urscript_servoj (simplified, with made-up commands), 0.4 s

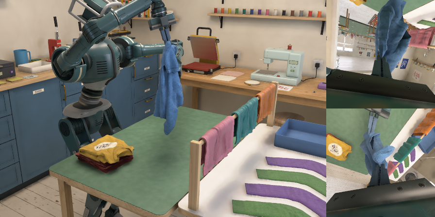R joints 125 12 -84 62 -76 104 -86, 515 -43 1314, 28 7 -96, 61 76 24, 4. L joints 94 54 -100 118 134 -8 -46, 469 19 1124, 34 -91 -21, 94 35 0, 2. Torso joints 419. Base. Camera 1316 -1307 1534, -52 79 -33, 84 55 0
right: servoj([2.1815, 0.2089, -1.4657, 1.0808, -1.3186, 1.8084, -1.4991])
right: rq_move(246)
left: servoj([1.6365, 0.9426, -1.7375, 2.0584, 2.3337, -0.1349, -0.8003])
left: rq_move(250)
set_torso([0.419])
set_base([0.000, 0.000, 0.0000])

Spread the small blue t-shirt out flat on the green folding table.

right: servoj([2.1825, 0.2298, -1.4733, 1.1252, -1.3230, 1.7857, -1.3654])
right: rq_move(254)
left: servoj([1.8882, 0.9742, -1.9150, 2.0537, 2.3656, -0.2259, -0.7096])
left: rq_move(254)
set_torso([0.420])
set_base([0.000, 0.000, -0.0001])
